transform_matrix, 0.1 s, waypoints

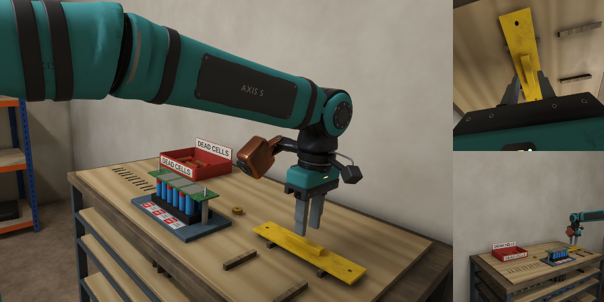R 430 -365 78, 0 0 -100, -79 62 0, 36. Base. Camera -169 -297 377, 95 16 -26, 18 -98 5
matrix: -0.619 -0.786 -0.002 0.430 -0.786 0.619 0.002 -0.365 0.000 0.003 -1.000 0.078; gripper: 0.036
base: 0.000 0.000 0.000

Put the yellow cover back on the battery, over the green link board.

matrix: -0.618 -0.786 0.000 0.430 -0.786 0.618 0.000 -0.365 0.000 0.000 -1.000 0.063
